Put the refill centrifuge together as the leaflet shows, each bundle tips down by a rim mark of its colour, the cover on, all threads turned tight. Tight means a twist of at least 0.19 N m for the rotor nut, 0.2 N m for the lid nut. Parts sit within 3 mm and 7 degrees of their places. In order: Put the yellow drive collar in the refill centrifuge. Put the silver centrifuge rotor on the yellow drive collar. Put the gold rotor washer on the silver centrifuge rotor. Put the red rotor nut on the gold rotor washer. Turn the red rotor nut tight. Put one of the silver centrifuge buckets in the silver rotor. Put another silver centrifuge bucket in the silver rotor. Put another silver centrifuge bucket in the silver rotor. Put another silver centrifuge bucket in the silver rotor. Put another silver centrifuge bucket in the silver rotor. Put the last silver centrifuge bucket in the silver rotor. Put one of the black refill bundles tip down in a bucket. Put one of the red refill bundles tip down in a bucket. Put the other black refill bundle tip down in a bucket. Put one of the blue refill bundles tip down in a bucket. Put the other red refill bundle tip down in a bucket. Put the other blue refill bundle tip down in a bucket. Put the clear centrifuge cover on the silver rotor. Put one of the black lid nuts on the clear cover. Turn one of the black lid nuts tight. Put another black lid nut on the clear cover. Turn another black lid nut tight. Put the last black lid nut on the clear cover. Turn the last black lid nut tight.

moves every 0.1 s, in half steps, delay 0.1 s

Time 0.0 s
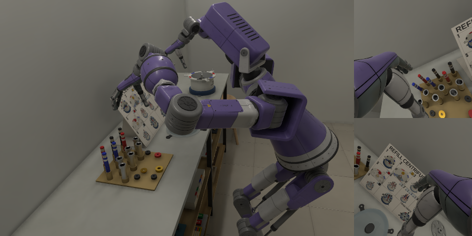C527 R485596590500600500400500507096t515488623i521606624m504606625r487607622e575565621 L444603493500600500600500493096t515512623i521394624m504394625r487393622e495584427

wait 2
Ri501500500r500489501
Ri502500500m501500500r500458494
Ri502500500m502500500r502437467
Rm502500500r503450448
Rr502479458
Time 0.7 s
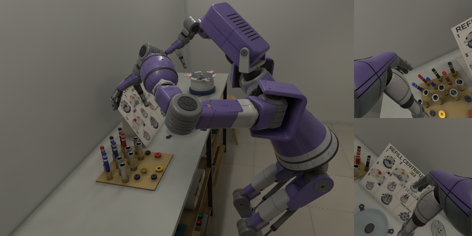C527 R485596590500600500400500507096t515488623i523605624m505606625r488561613e575565621 L444603493500600500600500493096t515512623i521394624m504394625r487393622e495584427

Rr501497480
Rr500499493
Rr500500495
B500501505
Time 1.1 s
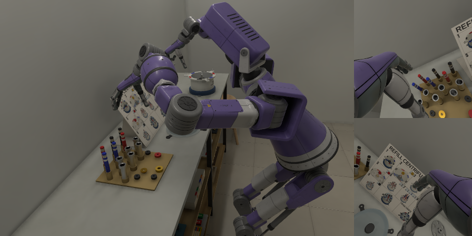C527 R485596590500600500400500507096t515488623i523606624m506606625r490540570e575565621 L444603493500600500600500493096t515512623i521394624m504394625r487393622e495584427

B499503517
B497506533
B496508548
B496510560
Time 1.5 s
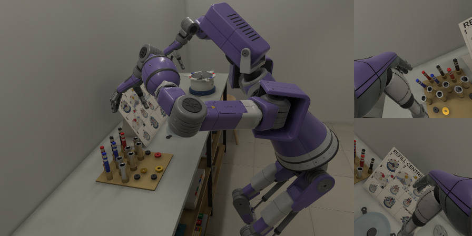C527 R481596584500600500400500502096t515488623i523606624m506606625r490540566e569565619 L445603485500600500600500498096t515512623i521394624m504394625r487393622e499584421

B495511566
B495512567
B495511564
B496509557
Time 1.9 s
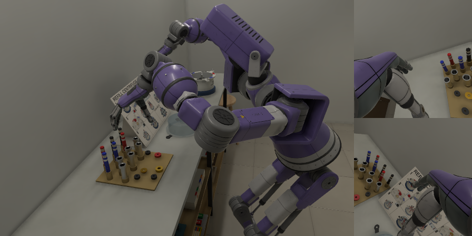C527 R469596556500600500401500483096t515488623i523606624m506606625r490540566e548565608 L453603452500600500598500517096t515512623i521394624m504394625r487393622e519584400

B497507545
B498505531
B499503515
hold
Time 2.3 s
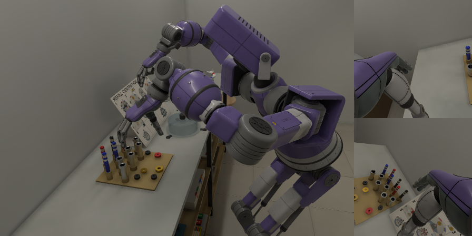C527 R464596535500600500405500469096t515488623i523606624m506606625r490540566e535565598 L463603430500600500595500531096t515512623i521394624m504394625r487393622e535584388

hold
hold
hold
hold
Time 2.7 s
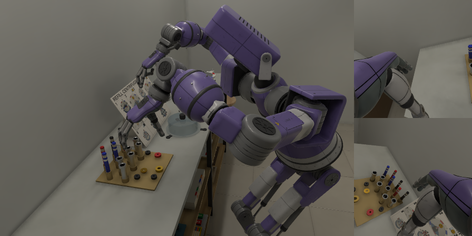C527 R463596534500600500405500468096t515488623i523606624m506606625r490540566e534565597 L463603429500600500595500532096t515512623i521394624m504394625r487393622e536584387

R500526482500502500500t500504501i500493501m500496500 L522498477500496500500
R501552463500504500500t500510501i500487501m500490500 L544496453500492500500
R504570448500506500500t500511501i501486501m500488500 L559496436500490500500
R505578439500508500500t500512500i501489500m500488500 L568494429500490500500
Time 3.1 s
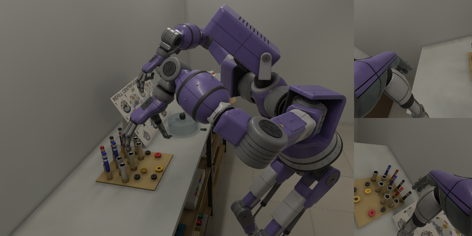C527 R463601530500600500405500470092t515492624i523598625m506602625r490540566e533564596 L468602424500600500594500534096t515512623i521394624m504394625r487393622e540585383

R505584439500508500500t500512500i500489500m500488500 L574494426502490499500
R505584439500508500500t500512500i500489500m500488500 L574494426502488499500e576506454
R503584438498508501500t500513500i500489500m500488500 L577494430499488498500e580504458
R502582439498508501500t500510500i500495500m500494500 L576494435499490498500e580502465
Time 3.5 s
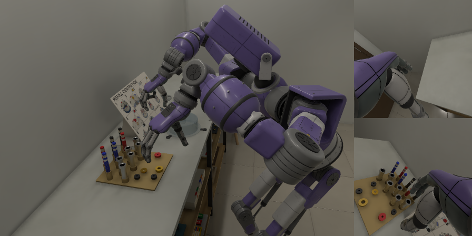C527 R464619517500600501403501476061t515508624i524582626m506586625r490540566e525557587 L484601408499600500591500542096t515512623i521394624m504394625r487393622e556587372

R503586441498508501500t500503500i500497500m500495500 L580494437499488498500
R503582441498508501500t500502500m500496500e426514434 L581494439502488499500
R503584438500506500500t500504499i500496499m500497499r500500499e413546442 L586494440502488499500
R502582439500506500500t500501500i500499500m500499500e415568450 L585494446500488497500
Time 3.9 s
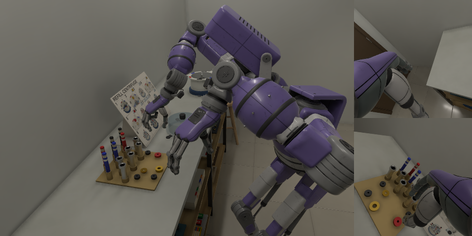C527 R465638504500600500402500482046t515516624i524576626m506577625r490540566e511555572 L501600394499600500587501550096t515512623i521394624m504394625r487393622e574589365

R501582445498508501500t500504500i500498500m500497500e422582452 L589492451499488498500
R502578452498508501500t500499500i500501500m500500501e435586458 L592492451500488500500
R502562467i500501500r500500501e457572476 L591494457502488499500
R502548483m500501500e474558487 L591496459500490497500
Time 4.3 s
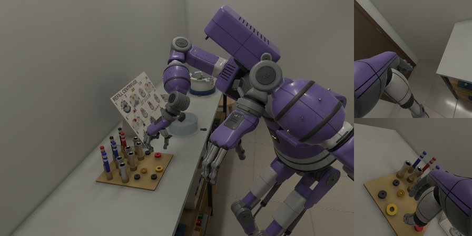C527 R465656491500600501401500487040t515519624i524574625m506575625r490540566e494571561 L521598382499600500582501558096t515512623i521394624m504394625r487393622e595592363

R501528494 L589494461499490498500
L583494466500490500500
L570494471500492500500
L549496481502494499500
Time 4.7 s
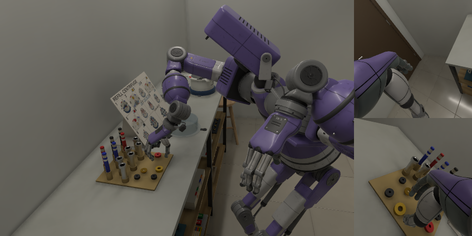C527 R465662489500600500401500487043t515518624i524576625m506576625r490540566e490579559 L541597374499600500577501564096t515512623i521394624m504394625r487393622e614595366

L525498490
hold
L500500500499500498500
hold
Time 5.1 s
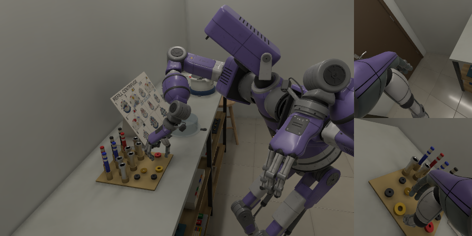C527 R466662489500600500401500487043t515518624i524576625m506576625r490540566e490579559 L547597371500600501575500566096t515512623i521394624m504394625r487393622e620597368

hold
R499504498500502500500
R497510497e496512501
R497512497e494518499
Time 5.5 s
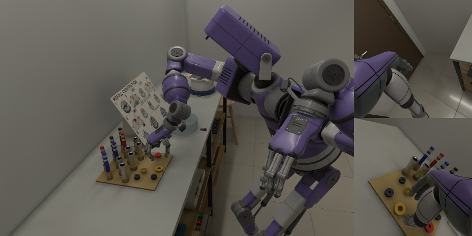C527 R465662489500600500401500488043t515518624i524576625m506576625r490540566e490579559 L547597371500600500575500566096t515512623i521394624m504394625r487393622e620597368

R497510497e495516504
R497510497
R499512498
R497510497
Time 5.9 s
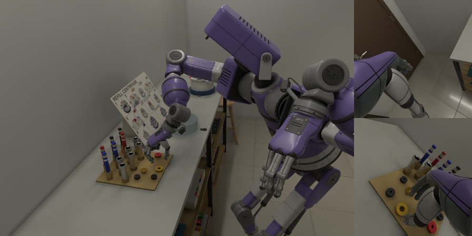C527 R465665488500600500401500488043t515518624i524576625m506576625r490540566e489582559 L547597371500600500575500566096t515512623i521394624m504394625r487393622e620597368

R497512497e496514498
R497512497
R497510497
R497510497
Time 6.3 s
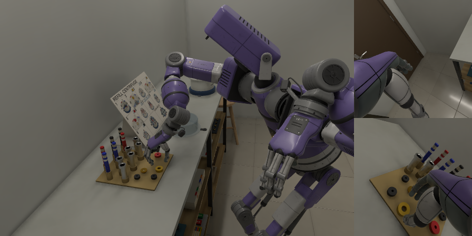C527 R464667488500600500401500488043t515518624i524576625m506576625r490540566e488585558 L547597371500600500575500566096t515512623i521394624m504394625r487393622e620597368

R499510498
R499510498
R500512500
R500512500
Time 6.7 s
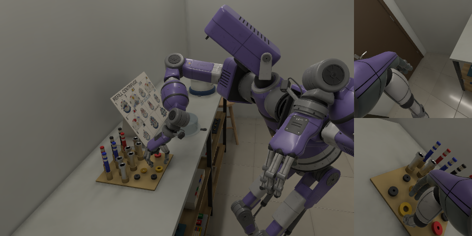C527 R464670487500600500401500488043t515518624i524576625m506576625r490540566e488586557 L547597371500600500575500566096t515512623i521394624m504394625r487393622e620597368

R500512500
R500512500
R500512500
R500510500
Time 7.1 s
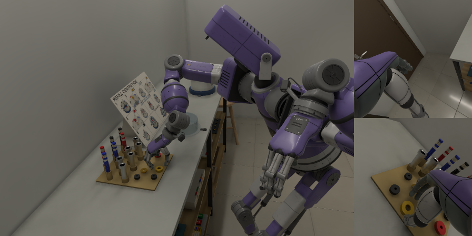C527 R464672487500600500401500488043t515518624i524576625m506576625r490540566e487587556 L547597371500600500575500566096t515512623i521394624m504394625r487393622e620597368

R500510500
R500512500
R500512500
R500512500
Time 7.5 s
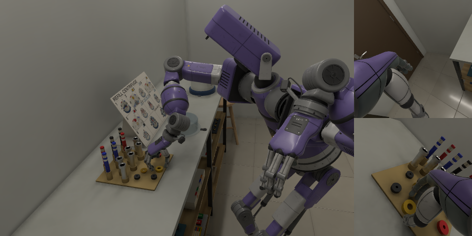C527 R464675487500600500401500488043t515518624i524576625m506576625r490540566e487589556 L547597371500600500575500566096t515512623i521394624m504394625r487393622e620597368

R500510500
R500510500
R500500500
hold
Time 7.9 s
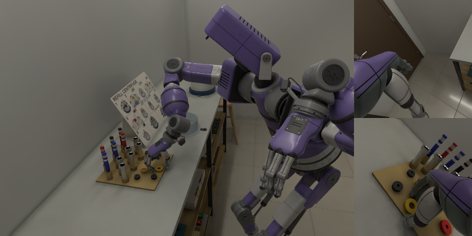C527 R464677487499600500401499488042t515518624i524575625m506575625r490540566e486590555 L547597371500600500575500566096t515512623i521394624m504394625r487393622e620597368

hold
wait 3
Rt500502500i500497500m500497500
Rt500505500i500495500m500495500
R500498503i500495500
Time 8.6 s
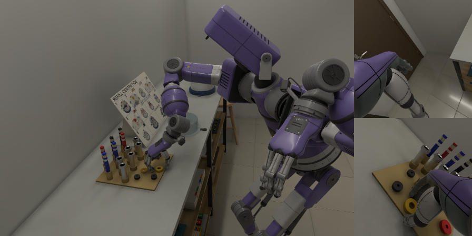C527 R464676487500600500401500488042t515518624i524575625m506575625r490540566e487590555 L547597371500600500575500566096t515512623i521394624m504394625r487393622e620597368

Rt500504500i500495500m500495500
R500500500t500503500i500495500m500495500
Rt500503500i500495500m500495500
Rt500503500i500495500m500495500
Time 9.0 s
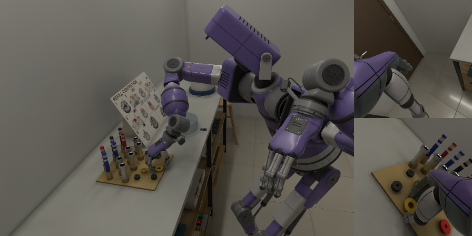C527 R464676487500600500401500488031t515523624i524569626m506568625r490540566e487590556 L547597371500600500575500566096t515512623i521394624m504394625r487393622e620597368

Rt500499500i500499500m501500500
Rt500506499i499497499m500498499r500500499
Rt501513497i499494498m500495497r500500497
Rt501518496i499492498m500492497
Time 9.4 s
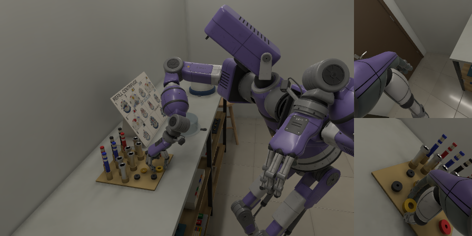C527 R464676487500600500401500488029t515523624i524567626m506566625r490540566e487590556 L547597371500600500575500566096t515512623i521394624m504394625r487393622e620597368

Ri499492498r500500497
Ri499491498m500492498r500500497
Rt502516496
Rr500500497
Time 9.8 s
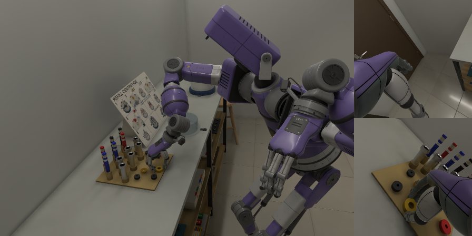C527 R464676487500600500401500488026t515525624i524566625m507566625r490540562e487590556 L547597371500600500575500566096t515512623i521394624m504394625r487393622e620597368

hold
Rr500501497
hold
hold
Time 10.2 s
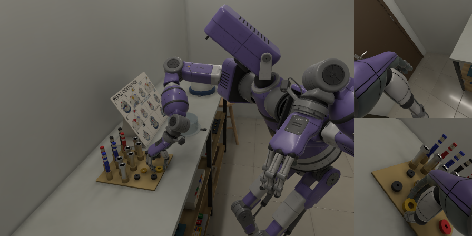C527 R464676487500600500401500488026t515525624i524566626m507565625r490541559e487590556 L547597371500600500575500566096t515512623i521394624m504394625r487393622e620597368

R500478500r500501498
R500456500
R500446500
R500448500
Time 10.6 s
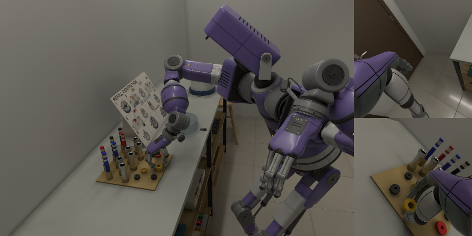C527 R464671487500600500401500488026t515525624i524566626m507565625r490542557e487587557 L547597371500600500575500566096t515512623i521394624m504394625r487393622e620597368

R500454500
R500464500
R500480500
hold
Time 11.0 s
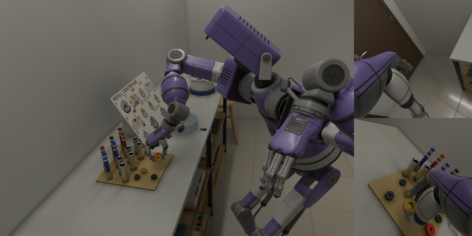C527 R464661487500600500401500488026t515525624i524566626m507565625r490542556e490581559 L547597371500600500575500566096t515512623i521394624m504394625r487393622e620597368

hold
hold
B499498500
B498494500
B496487500
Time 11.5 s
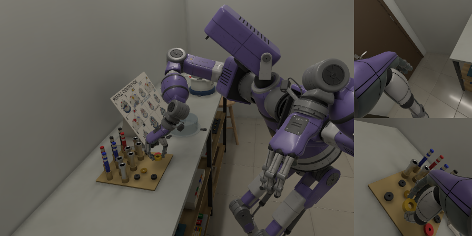C527 R464661487500600500401500488026t515525624i524566626m507565625r490542556e490580559 L547597371500600500575500566096t515512623i521394624m504394625r487393622e620597368

B494480500
B492474500
B491470500
B490468500
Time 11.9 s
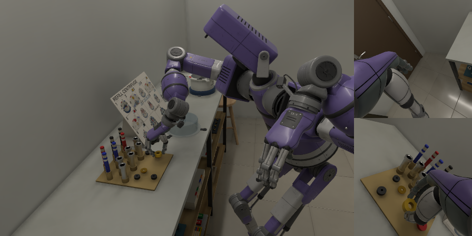C527 R464661496500600500401500488026t515525624i524566626m507565625r490542556e490580568 L547597380500600500575500566096t515512623i521394624m504394625r487393622e620597377

B489467499
B489468499
B491470500
B492474500
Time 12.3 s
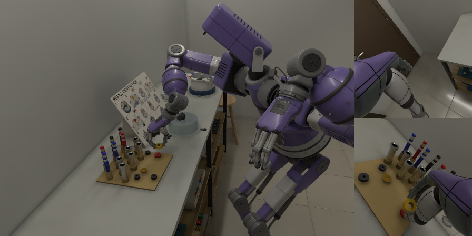C527 R464661512500600500401500488026t515525624i524566626m507565625r490542556e490580583 L547597395500600500575500566096t515512623i521394624m504394625r487393622e620597392

B493479500
B495484500
B497491500
hold
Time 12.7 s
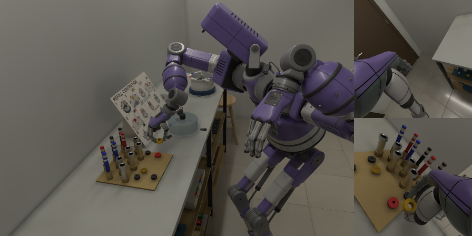C527 R464661522500600500401500488026t515525624i524566626m507565625r490542556e489580593 L547597406500600500575500566096t515512623i521394624m504394625r487393622e619597402

hold
hold
hold
hold
